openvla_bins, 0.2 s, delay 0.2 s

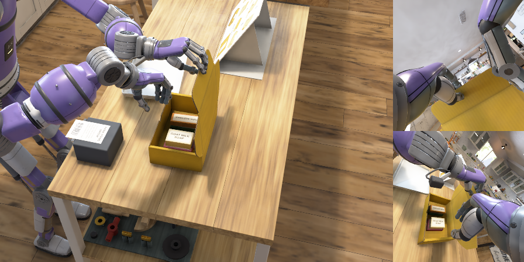R -116 -77 1225, 15 70 69, 67 -59 45, 29, tips 15 25 125, 21 69 125, 4 69 126, -12 69 122. L 12 -169 1275, 76 56 33, -61 45 66, 0, tips 16 -39 124, 22 -53 126, 4 -54 125, -13 -55 122. Base. Camera 1088, 1 -69 -72

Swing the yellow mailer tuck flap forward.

128 128 128 128 128 128 76 128 128 128 128 128 128 128 128 128 128 128 128 122 131 133 121 152 105 0 128 128 128 128 129 127 128 128 128 128 128 128 128 128 128
